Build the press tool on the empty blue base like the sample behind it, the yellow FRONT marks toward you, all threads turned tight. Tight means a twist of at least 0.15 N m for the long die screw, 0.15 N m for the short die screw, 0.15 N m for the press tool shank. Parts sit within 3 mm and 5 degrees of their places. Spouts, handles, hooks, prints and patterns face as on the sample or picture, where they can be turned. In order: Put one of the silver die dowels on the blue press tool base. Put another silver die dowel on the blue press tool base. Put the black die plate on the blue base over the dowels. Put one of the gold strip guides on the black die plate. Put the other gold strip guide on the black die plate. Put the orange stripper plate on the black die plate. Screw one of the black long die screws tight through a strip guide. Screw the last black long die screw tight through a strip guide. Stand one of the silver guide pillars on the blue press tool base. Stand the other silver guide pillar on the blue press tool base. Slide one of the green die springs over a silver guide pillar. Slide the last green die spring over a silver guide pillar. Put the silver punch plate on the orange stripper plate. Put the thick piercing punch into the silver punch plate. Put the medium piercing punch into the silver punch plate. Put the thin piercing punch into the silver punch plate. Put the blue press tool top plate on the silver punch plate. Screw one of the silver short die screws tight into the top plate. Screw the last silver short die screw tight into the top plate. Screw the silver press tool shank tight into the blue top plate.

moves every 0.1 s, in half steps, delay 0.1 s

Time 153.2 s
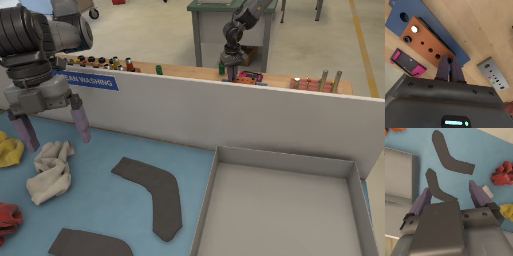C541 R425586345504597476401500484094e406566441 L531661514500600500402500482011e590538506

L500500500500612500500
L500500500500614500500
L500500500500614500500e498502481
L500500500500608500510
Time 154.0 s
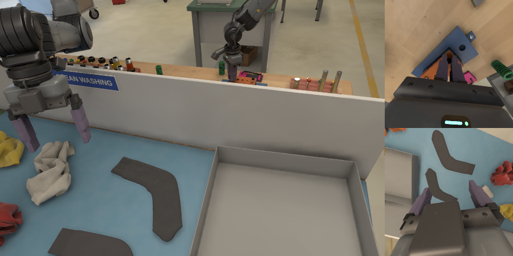C541 R425586345504597476401500484094e406566441 L531661514500600500474500597019e589539496

L500500503500500500500
hold
hold
hold
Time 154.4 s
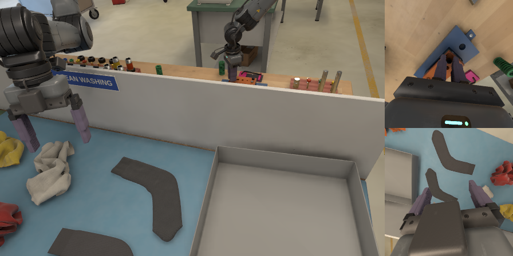C541 R425586345504597476401500484094e406566441 L531661514500600500477500597017e589539496

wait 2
L500496500500484500500
L501494502500462500500
L501496502500428500500
L500500500500398500500
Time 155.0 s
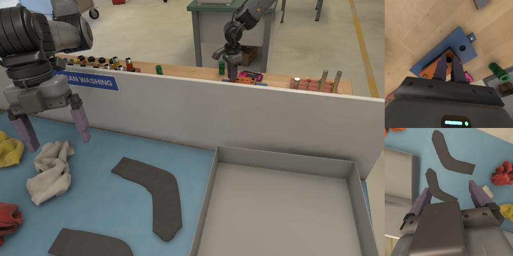C541 R425586345504597476401500484094e406566441 L532660514500600500457500590017e590539498

L500500500500386500500
L500500500500382500500
L499500498500382500500
L500500500499382498500
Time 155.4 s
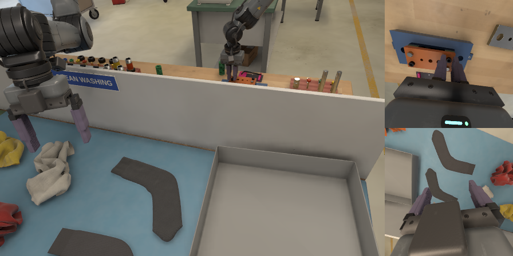C541 R425586345504597476401500484094e406566441 L531660514500600500403500526017e591538505

L500500500499382498500
L500500500500384500500e499498518
L500500500500382500500
L500500500500382500500
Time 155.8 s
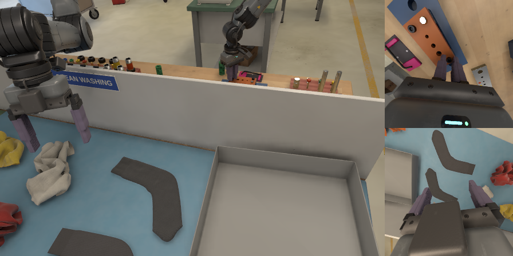C541 R425586345504597476401500484094e406566441 L532660514500600500419500441017e590537511

L498500501500382500500
L502500499500382500500
L500500500500382500500
L500500500499382498500
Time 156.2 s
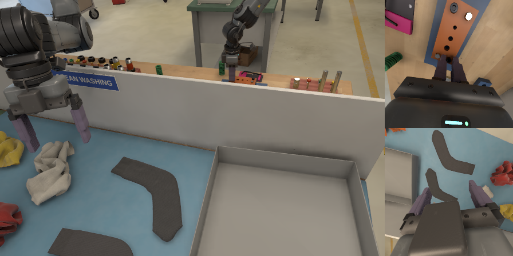C541 R425586345504597476401500484094e406566441 L531660514500600500497500400017e590536516

L500500500499382498500e495500517
L500500500500382500500
L502500499500382500500
L498500501500384500500
